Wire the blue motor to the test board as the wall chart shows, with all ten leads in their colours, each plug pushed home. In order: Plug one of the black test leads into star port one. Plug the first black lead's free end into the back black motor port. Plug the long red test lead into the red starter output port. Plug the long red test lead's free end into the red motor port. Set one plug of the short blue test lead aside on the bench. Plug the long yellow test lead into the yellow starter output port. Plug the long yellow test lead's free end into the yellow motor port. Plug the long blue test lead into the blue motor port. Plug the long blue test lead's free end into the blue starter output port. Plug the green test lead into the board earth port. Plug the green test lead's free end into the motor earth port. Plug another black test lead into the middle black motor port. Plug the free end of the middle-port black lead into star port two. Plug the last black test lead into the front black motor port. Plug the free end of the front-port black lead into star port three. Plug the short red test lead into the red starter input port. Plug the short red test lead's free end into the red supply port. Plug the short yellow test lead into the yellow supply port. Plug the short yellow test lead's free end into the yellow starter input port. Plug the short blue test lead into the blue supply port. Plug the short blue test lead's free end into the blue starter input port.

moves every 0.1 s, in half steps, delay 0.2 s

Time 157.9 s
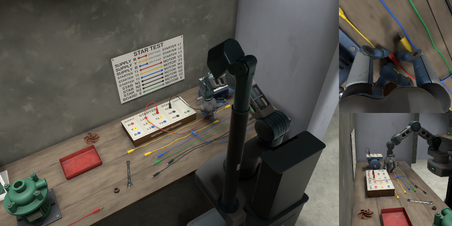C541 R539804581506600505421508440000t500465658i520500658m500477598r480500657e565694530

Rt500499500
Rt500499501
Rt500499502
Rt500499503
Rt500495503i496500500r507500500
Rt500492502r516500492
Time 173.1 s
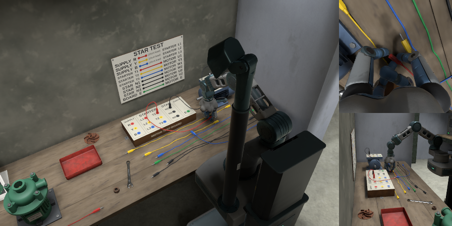C541 R539803580505600505427507432000t500463660i517500660m500477598r492500652e566695529

hold
hold
R501492498
R501474498
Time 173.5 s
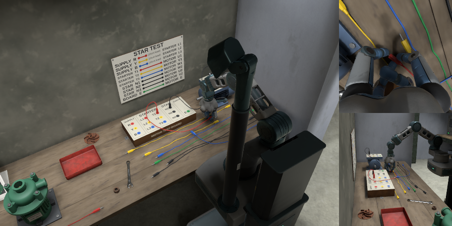C541 R539804580505600505427507432000t500464660i517500659m500477598r492500652e566695529

R499458502t500499499i498500498
R498456499500498500500t500498498i500500498
R500472500i499500498
R499490502i494500497r509500494
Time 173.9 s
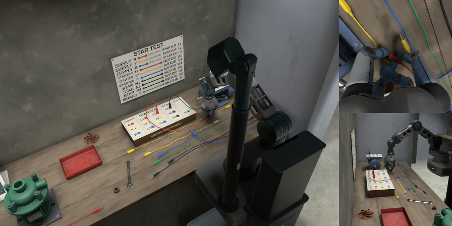C541 R539799580505600505427507432000t500463660i520500660m500477598r494500651e567692527

Rt500501501i490500495r508500494
Ri489500495r508500494
Rt500512499
Rt500512502
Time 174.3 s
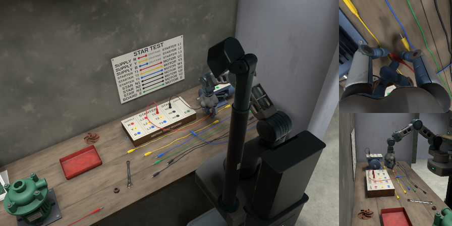C541 R539795580505600505427507432000t500462658i524500660m500477598r500500647e568690526

Rt500510503
Rt500510502
Rt500513500r505500497
Rt500520495
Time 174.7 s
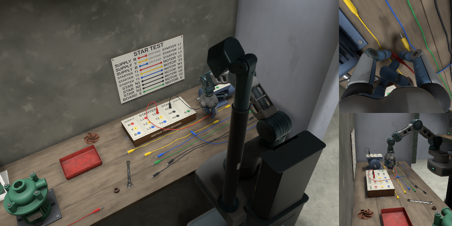C541 R539795580505600505427507432000t500472661i524500660m500477598r501500646e568690526

Rt500524489r503500498
Rt500500496
Rt500490499
Rt500495499
